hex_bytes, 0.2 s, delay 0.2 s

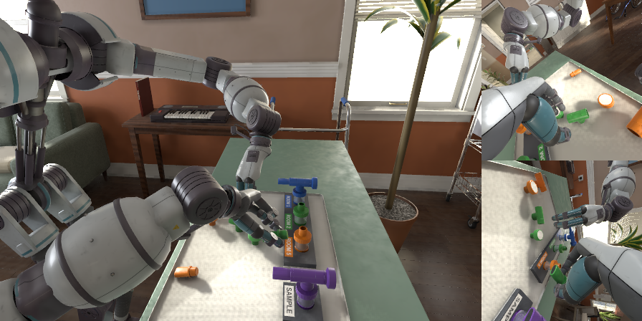R 73 445 530, 70 71 -10, 14 0 99, 11, tips 22 36 153, 23 79 155, 9 55 79. L 11 485 736, 1 100 0, 28 0 96, 42, tips 21 -27 154, 30 -89 155, 6 -89 154. Base. Camera 592, -1 43 90, 100 3 0

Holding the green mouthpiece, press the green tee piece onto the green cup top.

800800800800800800FFF80080080080080080080080080082C7B48137FC8048AFA77800800800800800800800800800800800800
